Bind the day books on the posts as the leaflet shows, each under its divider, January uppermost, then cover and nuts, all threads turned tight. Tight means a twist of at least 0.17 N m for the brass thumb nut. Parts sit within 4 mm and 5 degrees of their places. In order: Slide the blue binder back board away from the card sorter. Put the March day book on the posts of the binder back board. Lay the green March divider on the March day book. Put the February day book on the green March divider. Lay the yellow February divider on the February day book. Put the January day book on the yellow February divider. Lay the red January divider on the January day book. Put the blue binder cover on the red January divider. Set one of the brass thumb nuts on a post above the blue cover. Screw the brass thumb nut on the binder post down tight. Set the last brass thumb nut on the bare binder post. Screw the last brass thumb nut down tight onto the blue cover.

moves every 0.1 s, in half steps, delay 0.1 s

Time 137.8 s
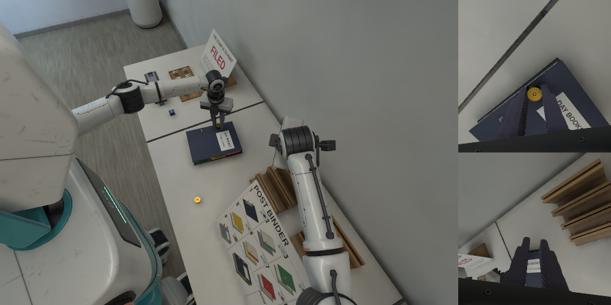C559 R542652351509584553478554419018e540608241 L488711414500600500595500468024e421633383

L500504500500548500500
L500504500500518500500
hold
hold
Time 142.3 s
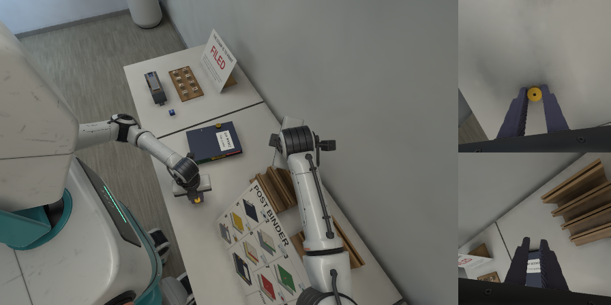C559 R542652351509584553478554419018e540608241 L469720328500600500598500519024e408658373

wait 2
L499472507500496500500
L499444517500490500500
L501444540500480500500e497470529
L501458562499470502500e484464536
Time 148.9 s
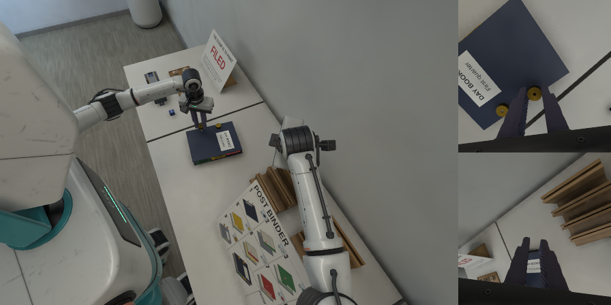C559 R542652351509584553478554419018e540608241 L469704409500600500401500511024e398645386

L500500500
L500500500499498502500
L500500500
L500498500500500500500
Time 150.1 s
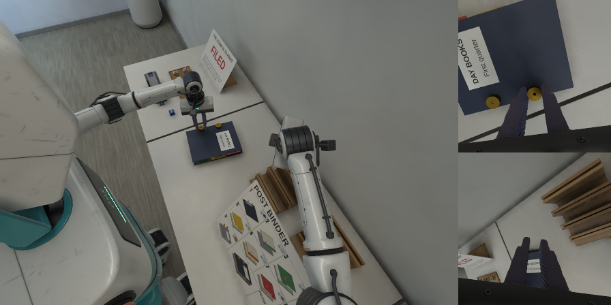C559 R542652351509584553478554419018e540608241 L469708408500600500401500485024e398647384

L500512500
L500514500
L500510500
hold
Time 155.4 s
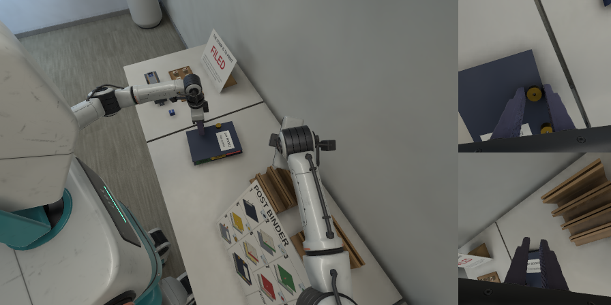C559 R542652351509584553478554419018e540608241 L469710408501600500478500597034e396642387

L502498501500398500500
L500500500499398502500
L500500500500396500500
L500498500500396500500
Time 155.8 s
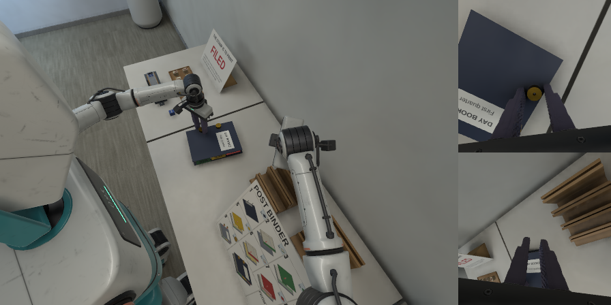C559 R542652351509584553478554419018e540608241 L469710408500600500415500553034e397645386

L500498500500396500500e506522487
L500500500500396500500
L498502499500398500500
L500498500500398500500
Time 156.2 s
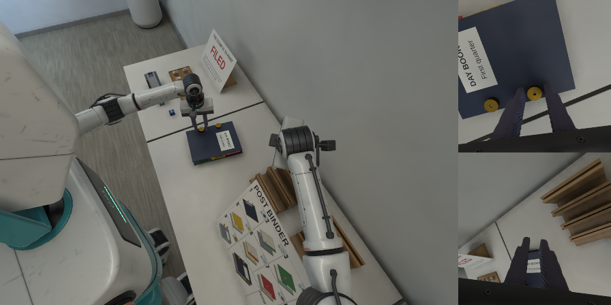C559 R542652351509584553478554419018e540608241 L469710408501600500403501477034e398649383

L500500500499404502466
L500500500500440500500
hold
L500500500
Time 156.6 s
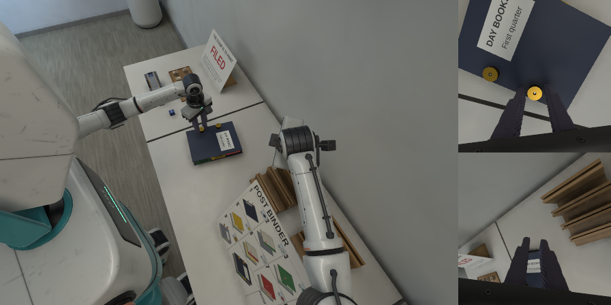C559 R542652351509584553478554419018e540608241 L469710408501600500436501423034e399651381

hold
hold
hold
hold
L500500500499544502500
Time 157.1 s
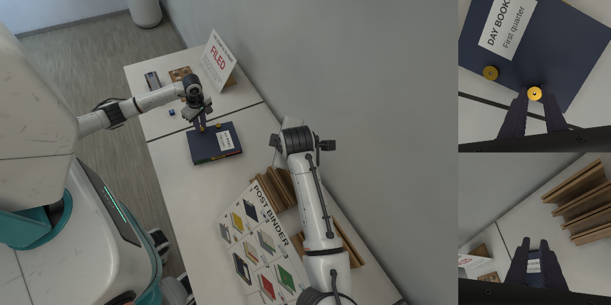C559 R542652351509584553478554419018e540608241 L469710408501600500436501423023e399652381

L500500500500586500500
L500500500500600500500
L500500500500600500500
L500500500500602500500
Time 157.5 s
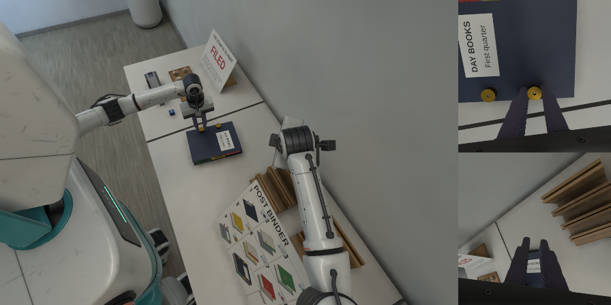C559 R542652351509584553478554419018e540608241 L469710408500600500404500473023e398649383

L500500500500602500500
L500500500500602500500
L500500500500604500500e496490505
L500500500501604498500
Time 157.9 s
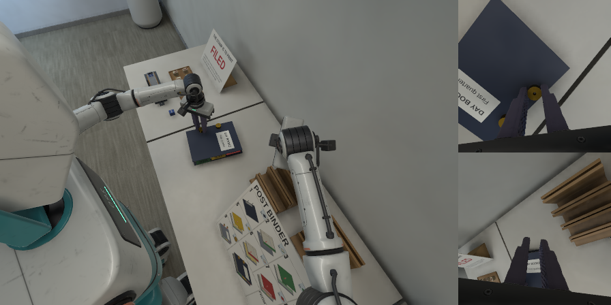C559 R542652351509584553478554419018e540608241 L469710408500600500412500548023e397645386

L500500500501602498500
L500500500500602500500
L500500500502602501500
L499500502500602500500
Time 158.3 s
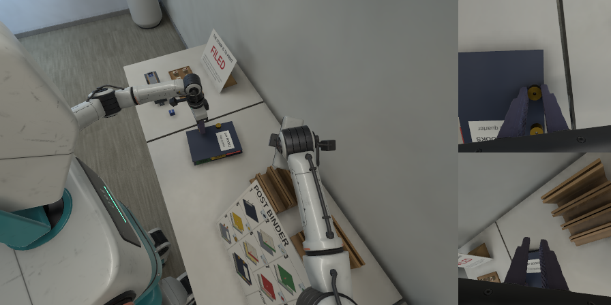C559 R542652351509584553478554419018e540608241 L469710408501600500471500596023e396642387

L499500502500604500500
L499500502500604500500
L499500502502602501500
L499500502502602501500
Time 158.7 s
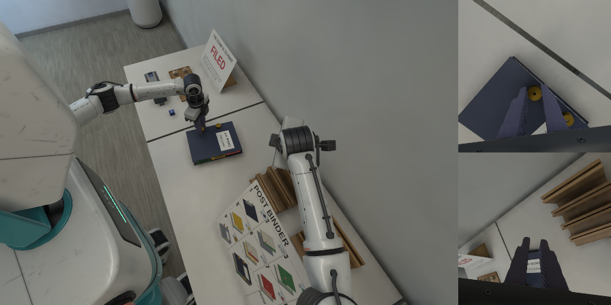C559 R542652351509584553478554419018e540608241 L469710408501600500547500588023e396639389

L500500500500602500500
L500500500500602500500
L500500500500604500500
L500500500500604500500
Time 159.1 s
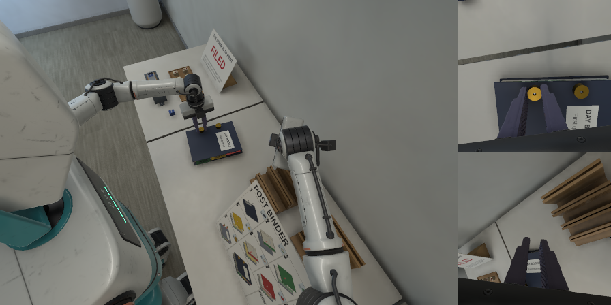C559 R542652351509584553478554419018e540608241 L469710408500600500595500530022e396636390

L500500500500602500500
L500500500500602500500e497498500
L500500500500602500500
L500500500500604500500
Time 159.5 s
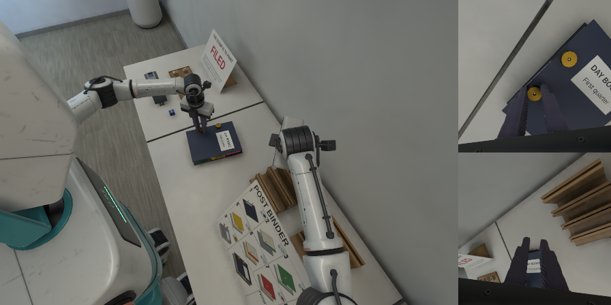C559 R542652351509584553478554419018e540608241 L469710408500600500589500454022e396635391

L500500500500596500512
L500500500500560500500
L500500500500524500500
hold
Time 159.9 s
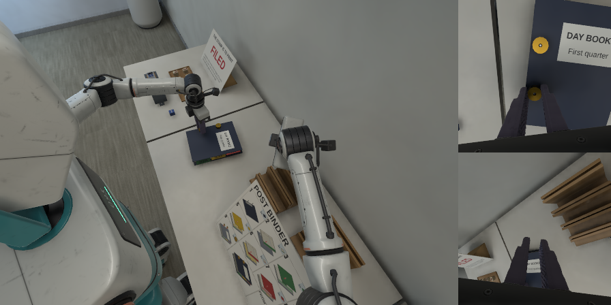C559 R542652351509584553478554419018e540608241 L469710408500600500551500414028e396633391

hold
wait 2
L500500500500454500500
L500500500500410500500
L500500500500396500500
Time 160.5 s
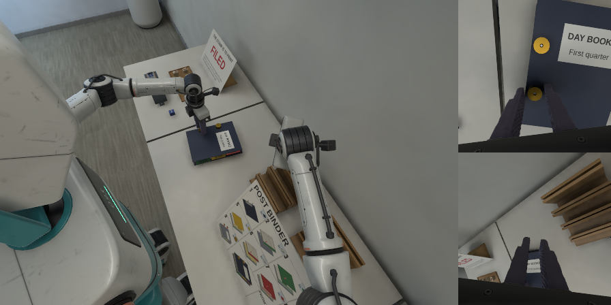C559 R542652351509584553478554419018e540608241 L469710408500600500561500421034e396633391

L500500500500396500500
L500500500500396500500
L500500500500396500500
L500500500500396500500
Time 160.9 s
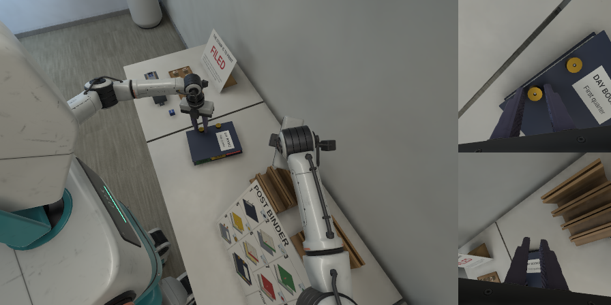C559 R542652351509584553478554419018e540608241 L469710408500600500599500488034e396635390

L500500500500396500500
L500500500500398500500
L500500500500398500500
L500500500500396500500e499518492
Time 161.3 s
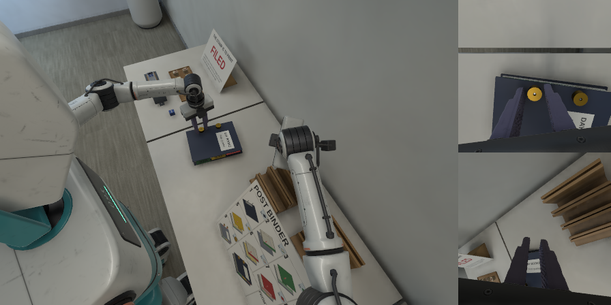C559 R542652351509584553478554419018e540608241 L469710408500600500579500561034e396637390

L500500500500396500500
L501500498500396500500
L500500500500396500500
L500500500500398500500
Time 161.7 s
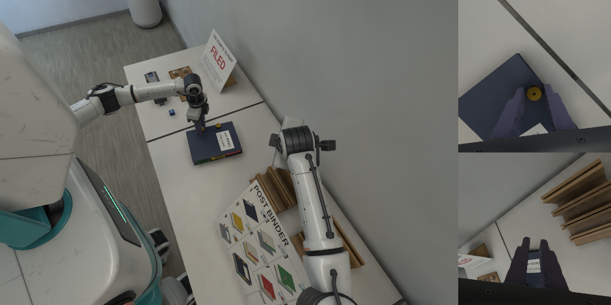C559 R542652351509584553478554419018e540608241 L469710408500600500512500599034e397640388

L500500500500398500500
L500500500500396500500
L500500500500396500500
L500500500500396500500
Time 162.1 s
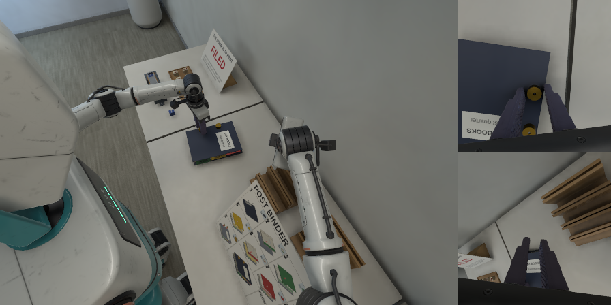C559 R542652351509584553478554419018e540608241 L469710408501600500439501579034e397643387

L500500500500396500500
L500500500502398501500e506520487
L500502500500398500500
L500502500500396500500
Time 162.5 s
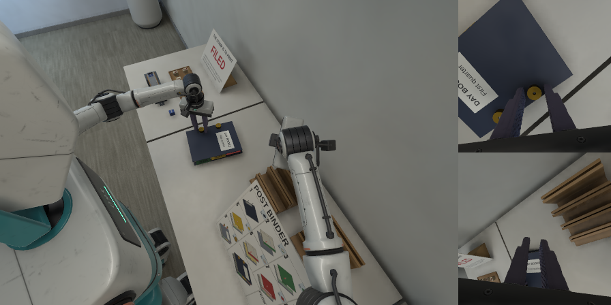C559 R542652351509584553478554419018e540608241 L469710408501600500401501513034e397646385

L499500502499396502500
L500500500499396502500
L501500498500404500466
L500500500500442500500
